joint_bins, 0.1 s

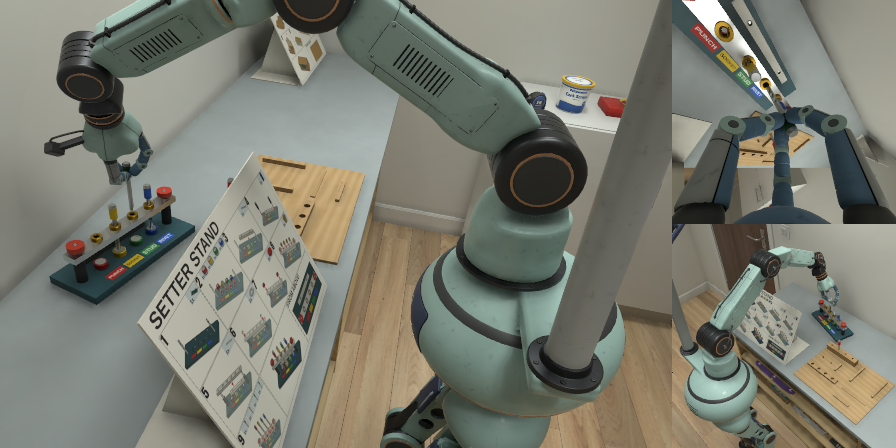R joints -4 49 68 -31 58 96, 655 -64 184, 11 -42 -90, 22 -87 44, 7, tips 0 -8 143, 12 4 145, -13 4 145. Torso joints 317. Base. Camera 172 728 688, 10 -83 -56, -98 -18 10

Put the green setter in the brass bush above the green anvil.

128 128 129 128 127 129 0 128 128 128 128 128 128 128 128 128 128 128 128 128
